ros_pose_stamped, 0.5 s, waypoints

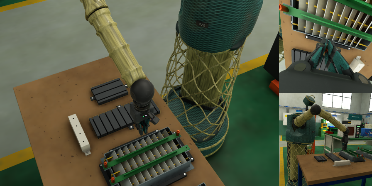R 758 -34 119, 0 -1 -100, 81 -58 0, 7. Base. Camera 1397 290 1166, -58 -30 -76, -46 89 0
pose: {position: {x: 0.7579, y: -0.0342, z: 0.1190}, orientation: {x: 0.890, y: 0.456, z: -0.003, w: 0.004}}
gripper: {position: 0.0071}
base: {forward: 0.0000, left: 0.0000, turn_left: 0.000}

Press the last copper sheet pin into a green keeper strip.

pose: {position: {x: 0.7332, y: 0.1122, z: 0.1164}, orientation: {x: 0.890, y: 0.456, z: -0.001, w: 0.002}}
gripper: {position: 0.0002}
